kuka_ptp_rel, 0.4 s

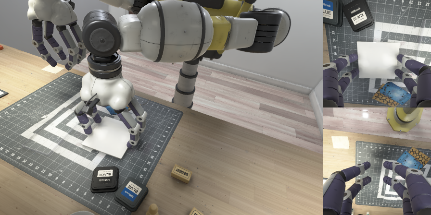R joints 130 58 -114 108 -68 94 136, 617 -450 152, 0 0 -100, -1 100 0, 43, tips 29 -34 234, 29 34 235, -29 34 234, -29 -35 235. L joints 102 -11 -97 47 -76 91 -34, 795 -153 34, 0 0 -100, -1 -100 0, 134, tips 29 80 235, 29 -79 235, -29 -79 235, -29 79 235. Torso joints 431. Camera 1177 93 537, -74 -16 -66, -29 95 9

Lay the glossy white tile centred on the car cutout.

R: GRIP(42.5)
L: PTP_REL {A1 0.82, A2 0.20, A3 0.46, A4 0.14, A5 0.35, A6 0.75, A7 0.04}
L: GRIP(173.4)
L: SET_thumb({thumb_x 0.0, thumb_y 19.0, thumb_z 0.0})
L: SET_index({index_x 0.0, index_y -21.9, index_z 0.1})
L: SET_middle({middle_x 0.0, middle_y -21.7, middle_z 0.0})
L: SET_ring({ring_x 0.0, ring_y 21.4, ring_z 0.1})
